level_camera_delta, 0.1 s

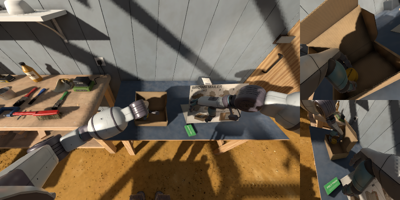R 300 514 337, 1 100 0, -66 1 75, 78, tips 21 9 153, 30 107 155, 6 107 154. L -38 648 428, -1 100 0, 0 0 -100, 50, tips 22 -20 153, 30 -90 155, 6 -91 155. Base. Head 0 49. Camera 1517, 0 75 66, 100 0 0

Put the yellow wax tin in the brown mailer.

R500500500500500500499t500500500i500500500m500500500 L499529502501500500485t500483498i500511498m500506499 B500500500 E501500
